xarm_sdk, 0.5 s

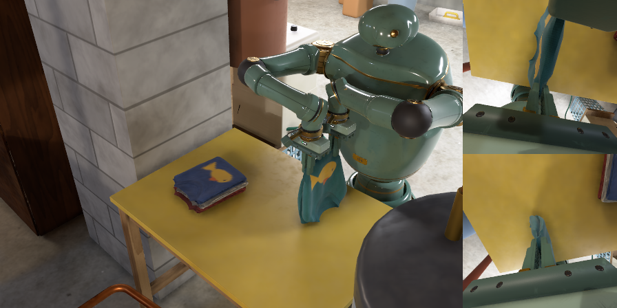R 455 14 201, 0 -1 -100, 5 -100 1, 7. L 324 7 200, -1 0 -100, 5 -100 0, 6. Base. Camera 1382 776 1098, -52 -63 -58, -75 66 -3
right.set_servo_cartesian([455.4, 13.6, 201.2, 179.7, -0.1, 2.7])
right.set_gripper_position(52)
left.set_servo_cartesian([324.1, 6.6, 200.3, -179.9, 0.4, 2.7])
left.set_gripper_position(47)
base.move(0.0, 0.0, 0.0)

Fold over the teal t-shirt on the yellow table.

right.set_servo_cartesian([466.1, 26.6, 195.4, 179.5, -0.1, 2.9])
right.set_gripper_position(36)
left.set_servo_cartesian([335.0, 19.5, 194.3, -180.0, 0.4, 2.8])
left.set_gripper_position(37)
